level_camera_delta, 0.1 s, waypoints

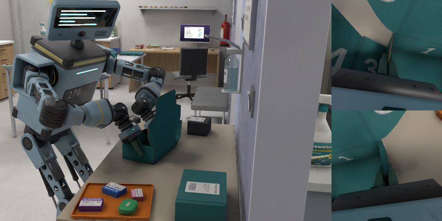R -101 623 1490, 53 81 -24, -43 1 -90, 10. L 9 633 1698, 64 70 -30, -43 0 -90, 2. Base. Camera 672, 0 28 96, 100 -1 0

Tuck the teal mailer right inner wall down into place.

R502501500499501501490 L499504500500500501498 B500499500
